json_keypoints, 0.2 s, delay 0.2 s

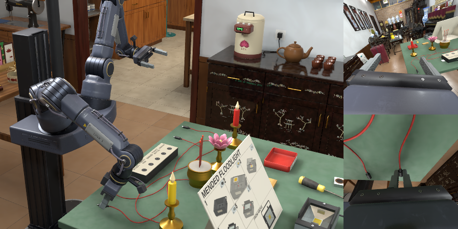R 458 -442 819, -44 -6 -90, 13 -99 0, 11. L 264 433 1075, 98 -17 -7, -18 -93 -33, 110. Base. Camera 1153 -1553 1722, -35 85 -40, 92 39 2
{"right": {"points": [509.8, -435.2, 926.4, 455.5, -426.9, 818.6, 459.6, -458.0, 818.7]}, "left": {"points": [145.8, 453.2, 1083.8, 251.8, 372.5, 1053.8, 275.8, 492.8, 1096.9]}, "base": [0.0, 0.0, 0.000]}

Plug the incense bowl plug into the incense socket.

{"right": {"points": [518.8, -367.4, 970.6, 492.5, -361.5, 853.3, 495.0, -381.3, 853.4]}, "left": {"points": [146.0, 453.5, 1083.4, 251.9, 372.9, 1053.4, 275.9, 493.1, 1096.5]}, "base": [0.2, -0.1, 0.000]}
